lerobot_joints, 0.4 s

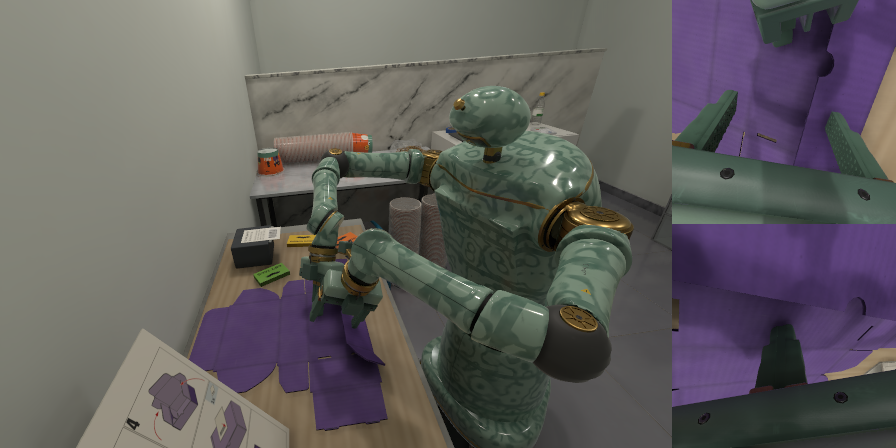R joints 118 23 -104 93 -110 62 -143, 622 -7 27, 30 36 -88, -37 90 24, 0. L joints 109 34 -84 102 -124 86 -64, 608 73 65, 30 -31 -90, -89 25 -38, 84. Torso joints 144. Base. Camera 768 559 567, -30 -83 -47, -92 38 -6
{"right_j1.pos": 118.0, "right_j2.pos": 22.5, "right_j3.pos": -103.8, "right_j4.pos": 93.3, "right_j5.pos": -109.9, "right_j6.pos": 62.4, "right_j7.pos": -142.8, "right_grip.pos": 0, "left_j1.pos": 108.6, "left_j2.pos": 33.8, "left_j3.pos": -83.6, "left_j4.pos": 101.6, "left_j5.pos": -123.8, "left_j6.pos": 86.2, "left_j7.pos": -64.3, "left_grip.pos": 76, "t1.pos": 144.1, "forward.pos": 0.0, "left.pos": 0.0, "turn_left.pos": 0.0}

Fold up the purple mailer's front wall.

{"right_j1.pos": 117.3, "right_j2.pos": 22.1, "right_j3.pos": -104.4, "right_j4.pos": 92.6, "right_j5.pos": -109.4, "right_j6.pos": 62.7, "right_j7.pos": -143.4, "right_grip.pos": 0, "left_j1.pos": 109.3, "left_j2.pos": 42.9, "left_j3.pos": -82.2, "left_j4.pos": 111.5, "left_j5.pos": -122.8, "left_j6.pos": 87.3, "left_j7.pos": -63.7, "left_grip.pos": 56, "t1.pos": 143.1, "forward.pos": 0.1, "left.pos": 0.1, "turn_left.pos": 0.0}
